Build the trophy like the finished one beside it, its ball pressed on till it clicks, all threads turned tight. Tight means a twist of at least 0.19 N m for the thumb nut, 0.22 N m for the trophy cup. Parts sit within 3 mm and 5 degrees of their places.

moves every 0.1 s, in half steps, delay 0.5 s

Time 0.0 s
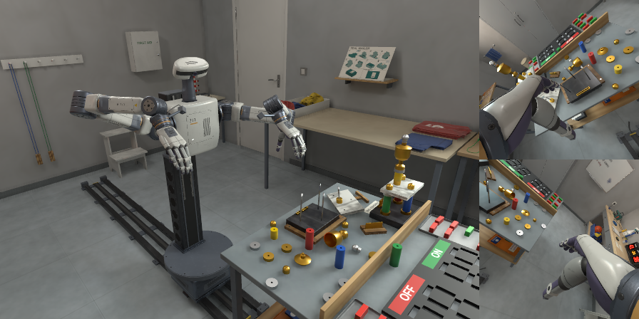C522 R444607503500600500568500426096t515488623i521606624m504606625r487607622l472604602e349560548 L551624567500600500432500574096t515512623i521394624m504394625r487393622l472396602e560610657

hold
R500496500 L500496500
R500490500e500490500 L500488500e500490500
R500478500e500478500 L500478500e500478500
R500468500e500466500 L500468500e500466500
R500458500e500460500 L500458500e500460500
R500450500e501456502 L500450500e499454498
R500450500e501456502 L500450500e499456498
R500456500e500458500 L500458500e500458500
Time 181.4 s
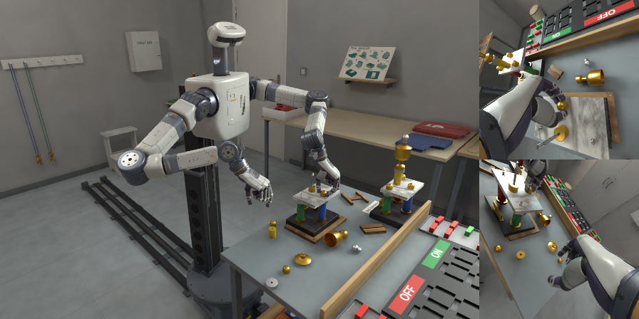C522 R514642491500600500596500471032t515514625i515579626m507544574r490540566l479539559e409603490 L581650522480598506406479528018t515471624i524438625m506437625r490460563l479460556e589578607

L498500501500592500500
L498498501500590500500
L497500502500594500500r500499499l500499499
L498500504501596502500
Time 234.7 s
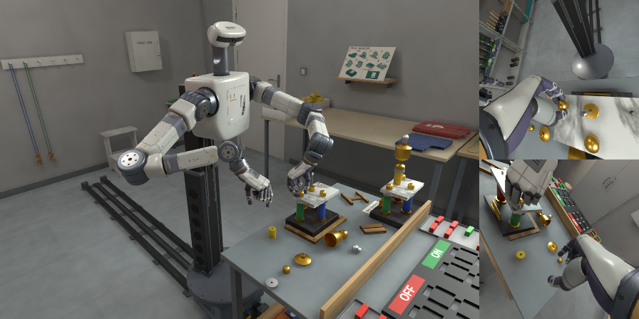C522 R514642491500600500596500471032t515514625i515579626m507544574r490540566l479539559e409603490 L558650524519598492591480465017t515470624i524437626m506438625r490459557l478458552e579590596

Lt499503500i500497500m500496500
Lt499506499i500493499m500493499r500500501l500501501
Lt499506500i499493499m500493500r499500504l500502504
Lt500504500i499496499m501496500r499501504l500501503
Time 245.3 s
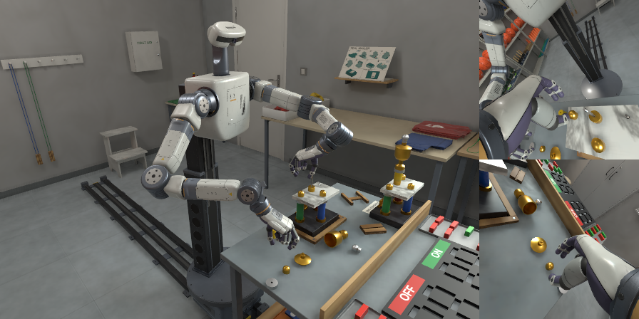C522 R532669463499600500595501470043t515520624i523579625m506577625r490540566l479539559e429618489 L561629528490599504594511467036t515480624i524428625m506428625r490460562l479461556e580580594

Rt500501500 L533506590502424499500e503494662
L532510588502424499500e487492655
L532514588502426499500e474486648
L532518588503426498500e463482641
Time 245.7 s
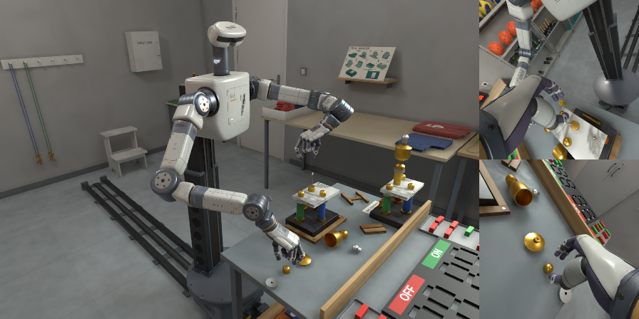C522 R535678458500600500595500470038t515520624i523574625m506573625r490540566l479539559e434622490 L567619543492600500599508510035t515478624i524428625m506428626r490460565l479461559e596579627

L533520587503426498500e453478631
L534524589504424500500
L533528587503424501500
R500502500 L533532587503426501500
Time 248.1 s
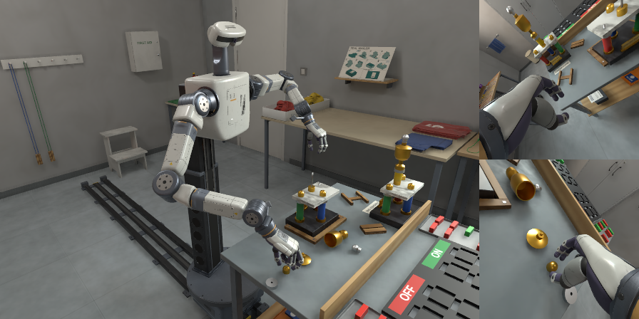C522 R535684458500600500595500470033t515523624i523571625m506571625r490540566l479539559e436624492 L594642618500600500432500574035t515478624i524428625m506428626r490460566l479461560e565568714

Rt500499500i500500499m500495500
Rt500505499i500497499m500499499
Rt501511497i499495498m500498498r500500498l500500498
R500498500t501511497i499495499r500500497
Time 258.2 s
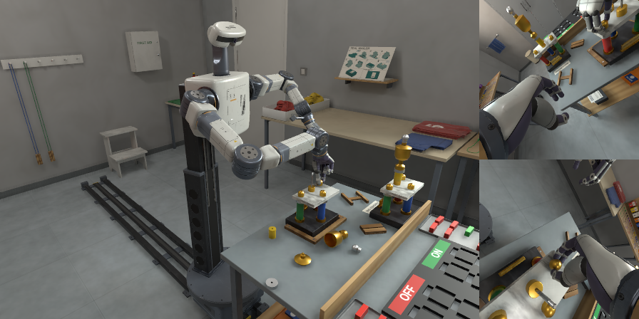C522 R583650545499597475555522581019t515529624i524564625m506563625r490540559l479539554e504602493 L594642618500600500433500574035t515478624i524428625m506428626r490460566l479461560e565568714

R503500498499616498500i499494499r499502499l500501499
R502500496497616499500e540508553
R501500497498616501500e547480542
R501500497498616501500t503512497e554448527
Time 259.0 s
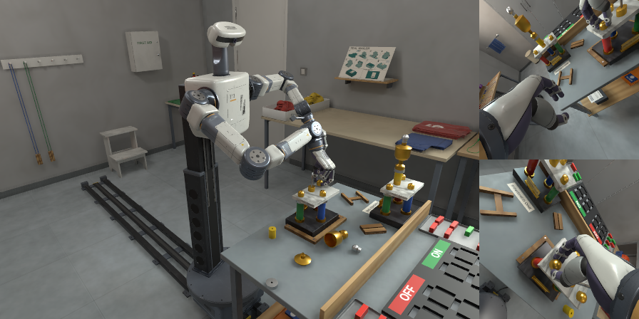C522 R583650545475597503574521436019t515529624i524563625m506562625r490542556l478542551e511610506 L594642618500600500433500574035t515478624i524428625m506428626r490460566l479461560e565569714

Rt501495500i500506500m500506500r500499502l501498502e502490496
Rt501497500m500506500r500498506l500499503
Rt500499500i500502500m500504500r500500505l501498506
Rm500501500r500499503l500500504
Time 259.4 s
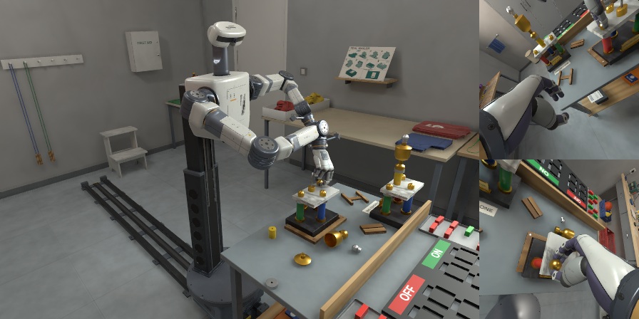C522 R583649545479597513534520408021t514528624i524564625m506564625r490543556l478542551e519601509 L594642618500600500433500574035t515478624i524428625m506428626r490460566l479461560e565568714

R501500497500498500500r500500502l500500502
R502498499500472500500r500500502l500500502e499472478
R501496502500434500500r500501503
R499496503500412500500r500500502e482462453
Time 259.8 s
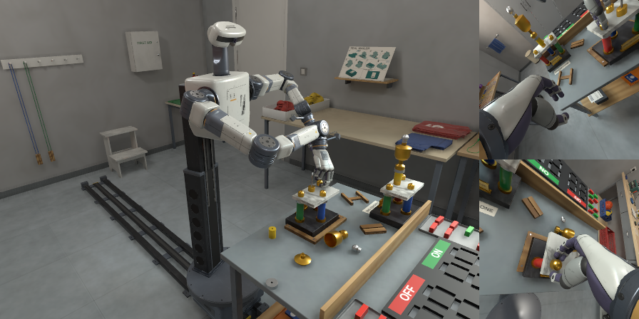C522 R583650545479597514534520408032t515523624i524570625m506570625r490541560l478541553e520599509 L594642618500600500433500574035t515478624i524428625m506428626r490460566l479461560e565568714

R499498503503404501500r500500502l500500501
R499498503503404501500e465492455
R498500504502402499500r500499501l501500501
R499502505502402499500r500499501
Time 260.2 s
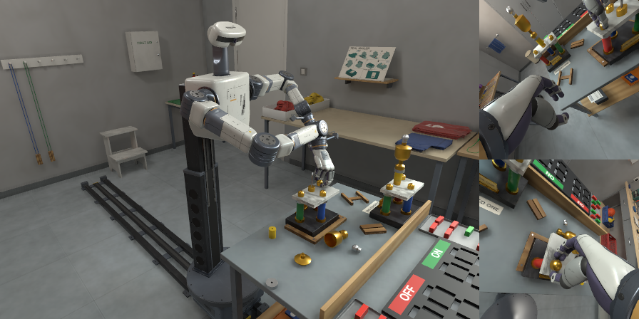C522 R583649545478597512541520411032t515523624i524570625m506571625r490541562l478540557e520597507 L594642618500600500433500574035t515478624i524428625m506428626r490460566l479461560e565569714

R498500504500402500500l501499501e472478463
R497500502500400500500
R497500502502400499500
R497500502502402499500
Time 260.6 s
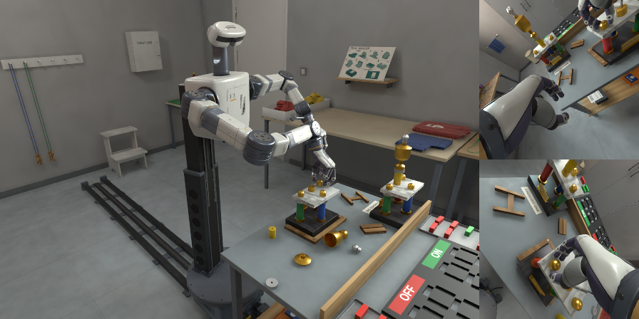C522 R583649545475597494591521465032t515523624i524570625m506571625r490541565l478540558e515592497 L594642618500600500433500574035t515478624i524428625m506428626r490460566l479461560e565568714

R496500500500400500500
R497500499500398500500
R496500498500398500500
R496500498500400500500
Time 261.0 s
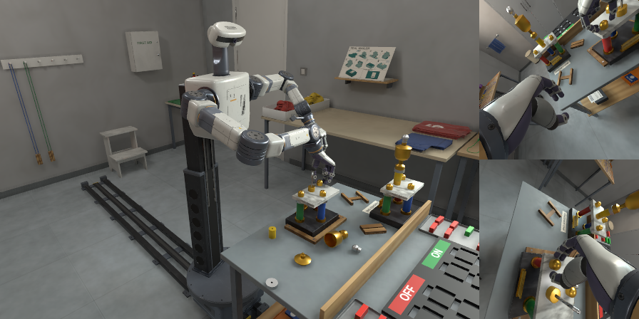C522 R583649545486597479591521535032t515523624i524570625m506571625r490540566l479539560e509588490 L594642618500600500433500574035t515478624i524428625m506428626r490460566l479461560e565569715

R496500498501400502500
R497500499501400502500e530500529
R497500499500400500500
R498500497500400500500
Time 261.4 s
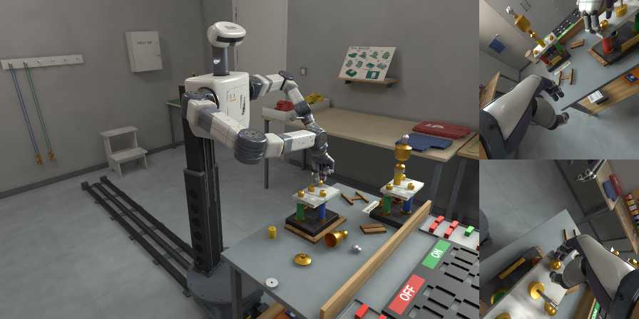C522 R582649545503597475545521587032t515523624i524570625m506571625r490540566l479539560e507586488 L594642618500600500433500574035t515478624i524428625m506428626r490460566l479461560e565569715

R500500496500400500500
R500500496500400500500e542484545
R500500496500400500500t500502500i500497500m500498500e544470544
R501502495500400500500t500504500i500495500m500495500
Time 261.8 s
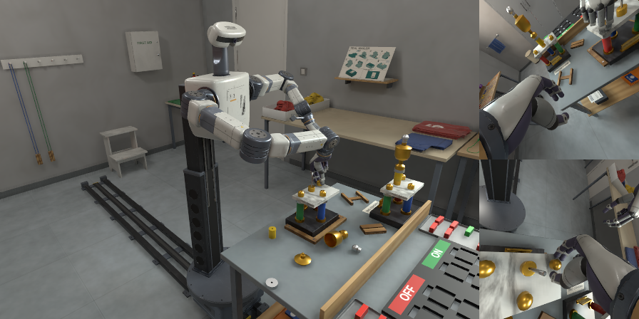C522 R582649545518597484475521595032t515523624i524570625m506571625r490540566l479539560e511587492 L594642618500600500433500574035t515478624i524428625m506428626r490460566l479461560e565569714

R502502496500400500500t500504500i500495500m500495500
R502502499500428500500t500504500i500495500m500495500
R502502499t500503500i500495500m500495500
R500502500500528500500t500503500i500499500m500495500e495498491
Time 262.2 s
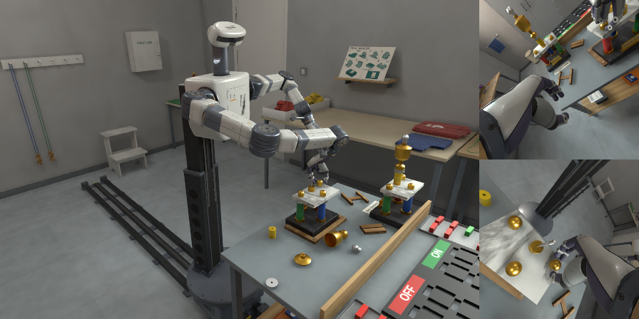C522 R582649545525597499423520561032t515523624i524570625m506571625r490540566l479539560e519586501 L594642618500600500433500574035t515478624i524428625m506428626r490460566l479461560e565568714

R499502503500582500500t500498500m500495500
R500502504500612500500t501504499i499496499m500499499
R500502504500620500500t501510497i499493498m500496497r500500498l500500498e458514446
R502500503500620500500t502516496i499492498m500494497r500500497
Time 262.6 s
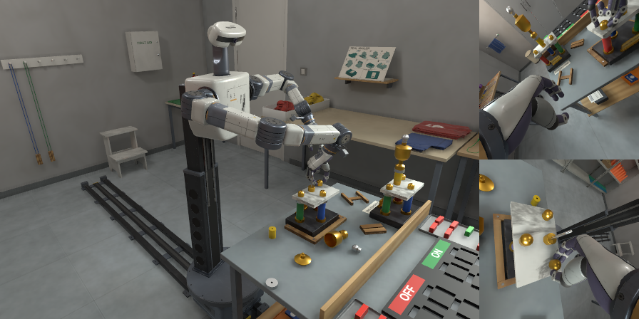C522 R582649545520597514402520501023t515527624i524565626m506565625r490540566l479539560e526583508 L594642618500600500433500574035t515478624i524428625m506428626r490460566l479461560e565568714

R502500503500620500500t502514496m500493497l501500497
R504500502500618500500i499493498r500500497l501501497e454500452
R504500502501612497500r500500497
R504500502501608497500l500500498
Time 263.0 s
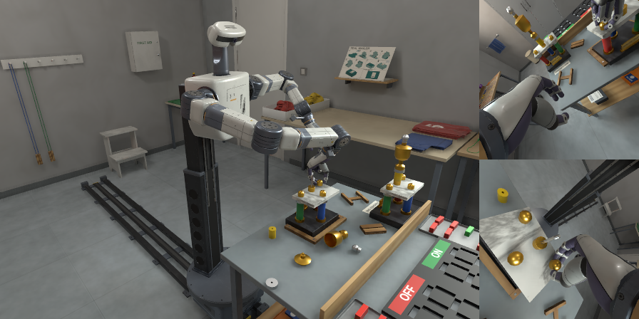C522 R582650545525597501418520554021t515527624i524563626m506563626r490540566l479539560e522584503 L594642618500600500433500574035t515478624i524428625m506428626r490460566l479461560e565568714

R505500501502600499500r500500497l500500498
R504500500500596500500
R504498500499596498500t503513497r500501497l500501498
R504500500499596498500
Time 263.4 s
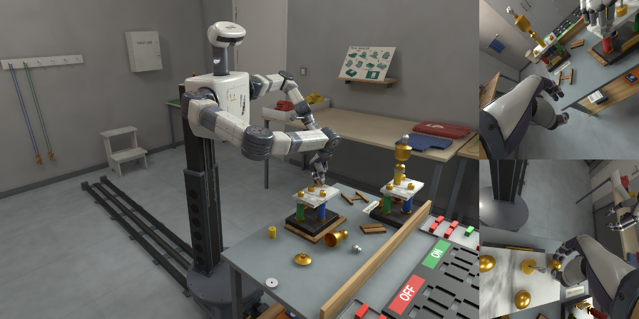C522 R582649545516597481488521597018t514529624i524563625m507563625r490540562l479540556e513585493 L594642618500600500433500574035t515478624i524428625m506428626r490460566l479461560e565568715

R504500500500598500500
R503500498500604500500r500501498l500501498
R503500498500610500500
R504500495499616498500
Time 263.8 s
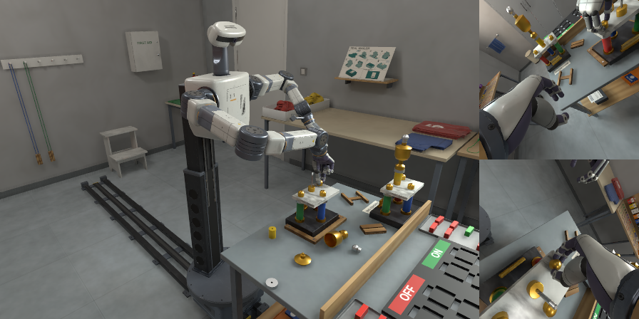C522 R583649545499597475556522580018t515529624i524563625m507563625r490540559l479540554e508583488 L594642618500600500433500574035t515478624i524428625m506428626r490460566l479461560e565568714

R504500495499618498500r499502499
R502498496500618500500e537522548
R501500495500618500500
R501500495498618501500
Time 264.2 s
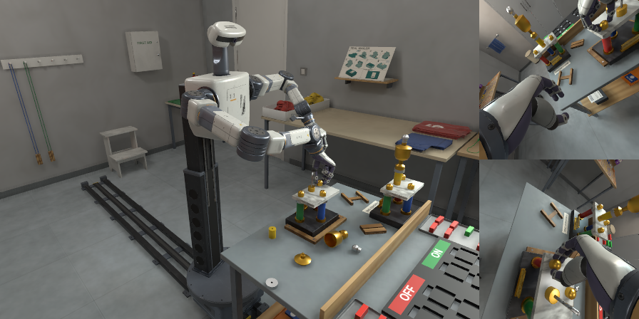C522 R583649545482597481595521522018t515529624i524563625m507563625r490541557l478541552e509585489 L594642618500600500433500574035t515478624i524428625m506428626r490460566l479461560e565568714

R500500496498602501500t501508498i499496499m499496499e530512548
R499500498498558501500t501502500i500499500m500499500
Rt501499500i500502500m500502500
Rt501497500i500505500m501504500
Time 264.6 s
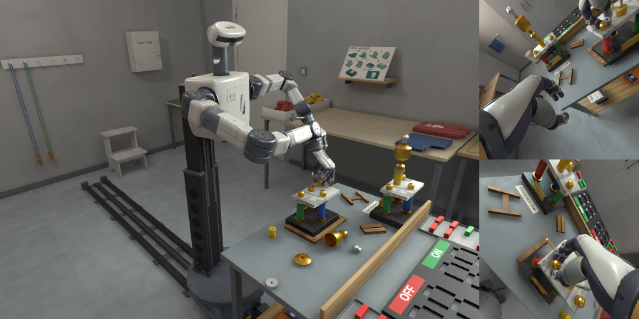C522 R583649545475597501579521443018t515529624i524563625m507562625r490543556l478541551e516590498 L594642618500600500433500574035t515478624i524428625m506428626r490460566l479461560e565568714

Rt501495500i500508500m500507500r500499501l500499501
Rt500495500r500499502
R501500502t500498500r500498506l501498505
Rr500499504l501499504
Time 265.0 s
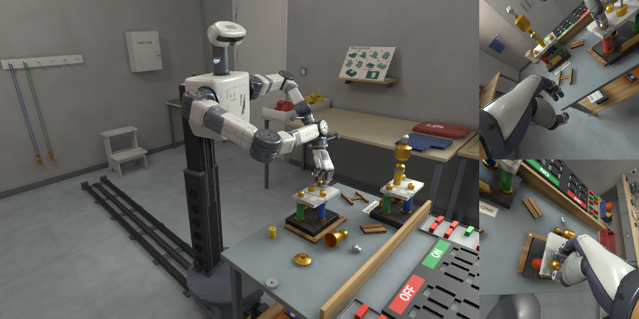C522 R583649545480597513536520409019t515528624i524562625m506563625r490543556l478541551e521593506 L594642618500600500433500574035t515478624i524428625m506428626r490460566l479461560e565568714

Rr501498504
R500498500500486500500i499500500r500499505l500500502
R501498502502450499500
R500496504502418499500r500501503l500500502e481474458
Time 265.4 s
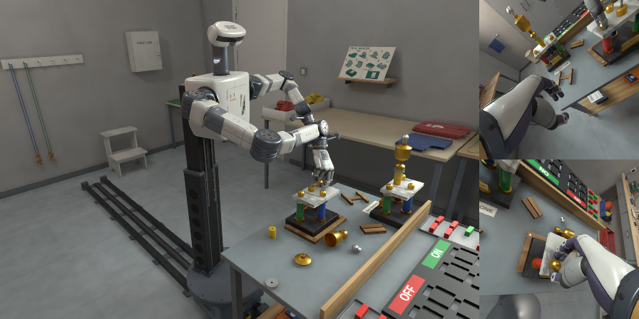C522 R583649545479597514535520408031t515523625i524570626m507569625r490542557l478541551e521593507 L594642618500600500433500574035t515478624i524428625m506428626r490460566l479461560e565568714

R500498504500406500500r500500502
R498500504500404500500r500500501l501500502
R498500504502402499500
R498500504502400499500e470478460
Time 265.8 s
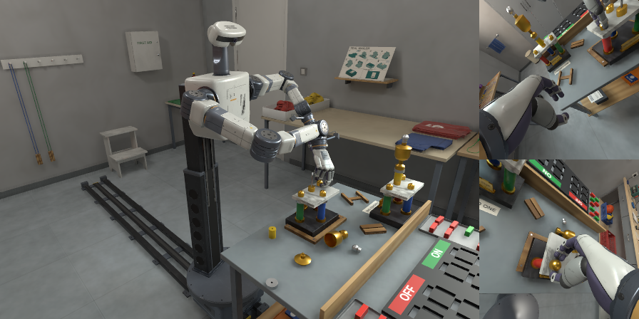C522 R583649545478597512542520412032t515523624i524571626m506570626r490540563l478539556e521593506 L594642618500600500433500574035t515478624i524428625m506428626r490460566l479461560e565568714

R498500504500400500500l500500501
R498500504500400500500
R498500504502402499500
R497500502502402499500
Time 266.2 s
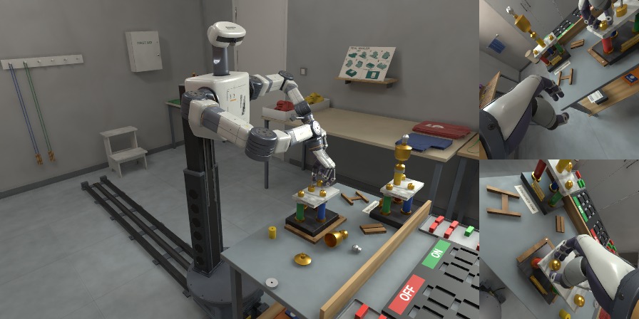C522 R583649545475597496588521458032t515523624i523571626m506570626r490540566l479539558e516588498 L594642618500600500433500574035t515478624i524428625m506428626r490460566l479461560e565569714

R497500499500402500500
R497500499500404500500
R496500498500406500500
R496500498500406500500
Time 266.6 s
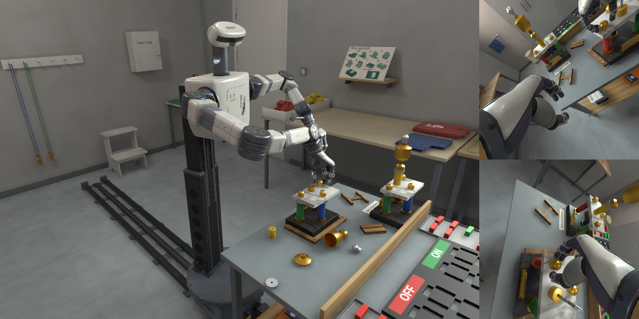C522 R582649545484597480594521528032t515523624i523571626m506570626r490540566l478539559e510584490 L594642618500600500433500574035t515478624i524428625m506428626r490460566l479461560e565569714

R497500499500402500500
R496502500500398500500e527508526
R496500498500400500500
R498498497500400500500
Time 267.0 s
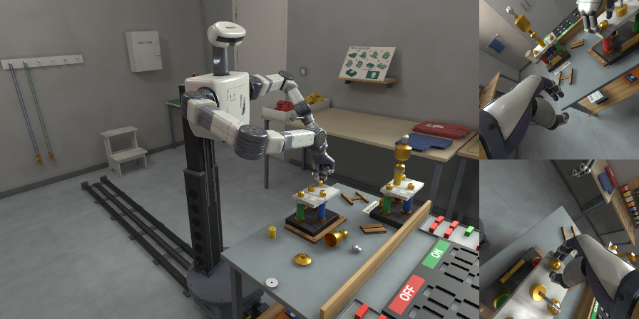C522 R582649545501597475553521583032t515523624i523571626m506570626r490540566l478539559e508583487 L594642618500600500433500574035t515478624i524428625m506428626r490460566l479461560e565569714

R498500497500400500500e540500542
R500502496500400500500
R500500496500400500500e542484545
R501500497500400500500t500505500i500494500m500494500
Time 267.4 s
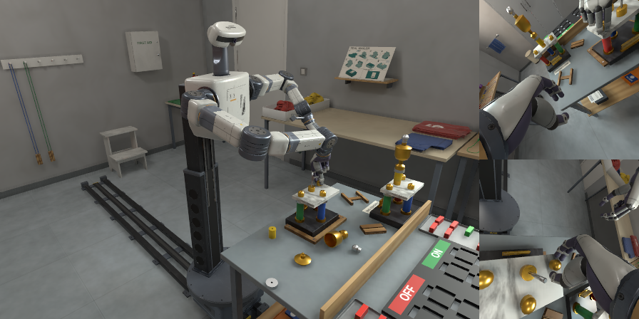C522 R582649545517597482486521597032t515523624i523571626m506570626r490540566l478539559e511585491 L594642618500600500433500574035t515478624i524428625m506428626r490460566l479461560e565568714

R502500496499400498500
R502504496500410500500t500505500i500494500
R502502496498446501500t500505500i500494500m500494500
R500502500498494501500t499500500i500497500m500494500
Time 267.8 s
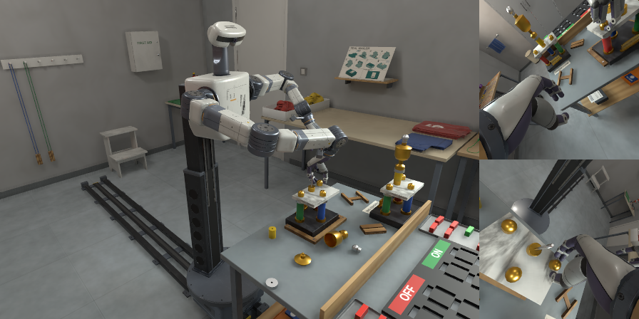C522 R582649545525597496430520569032t515523624i523571626m506570626r490540566l478539559e518585499 L594642618500600500433500574035t515478624i524428625m506428626r490460566l479461560e565568714

R499502503499550498500t500499500i500499500m500497500e486504480
R499502503499596498500t500506498i500496498m500498498r500500499
R499502503500616500500t501513497i499494498m500497498r500500497l501500498e462512450
R500500504501620502500t502516496i499492498m499493497
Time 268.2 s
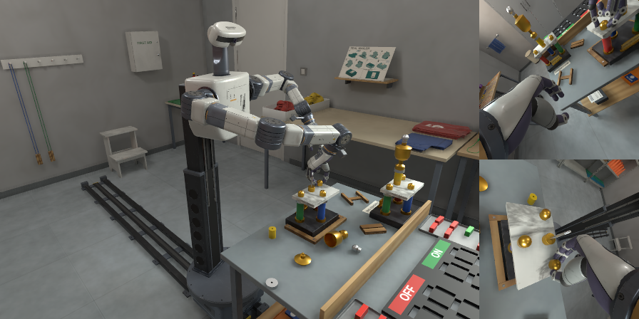C522 R582649545520597515402520502022t515528625i523565626m506564626r490540566l478539559e525582508 L594642618500600500433500574035t515478624i524428625m506428626r490460566l479461560e565569714

R503500505502620499500m499492497r500500497l501500497
R503500505502620499500r500500497e451504447
R503500505502614499500i499492498l501500498
R504500502500610500500t502511497i499494498m500494497r500500497l500500498
